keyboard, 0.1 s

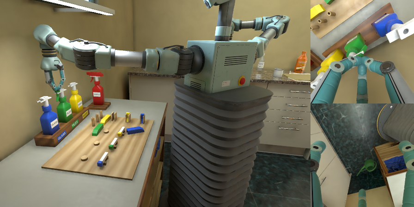R 490 182 1310, 0 100 0, -86 0 -51, 142, tips 0 -82 147, 71 41 147, -71 41 147. L -481 259 858, 0 100 0, -18 0 -98, 0, tips 0 6 147, 5 -4 147, -7 -4 146. Base. Camera 494, 1 36 93, 100 -2 0

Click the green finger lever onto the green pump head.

L> r1
